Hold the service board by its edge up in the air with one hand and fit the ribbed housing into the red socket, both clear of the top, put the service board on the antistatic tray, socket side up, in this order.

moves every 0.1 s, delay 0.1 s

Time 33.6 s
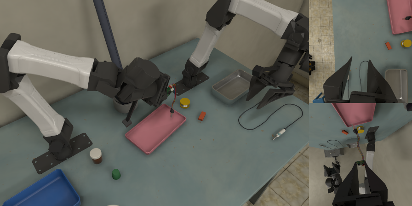C546 R508646399559546567426497568021 L580645389471592475460512591045

R480560489490498509500
R481564481487499509500
R481565475484500510500
R481564471483500510500
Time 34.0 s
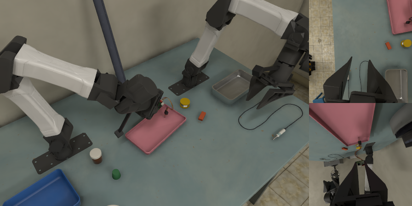C546 R501665395552559562426494567021 L580645389471592475460512591045

R481558472484500508500
R483549474487499506500
R488535480
R495522486494499500500
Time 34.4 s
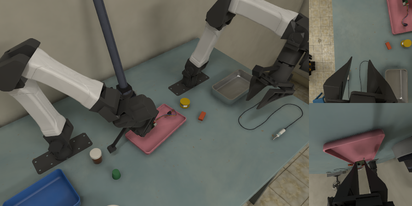C546 R495679388546570555427494568021 L580645389471592475460512591045

R500511491
R503505495
hold
hold
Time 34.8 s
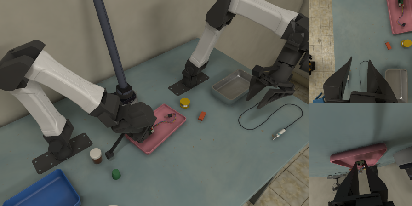C546 R495681387546570554427496568021 L580645389471592475460512591045

hold
hold
hold
hold
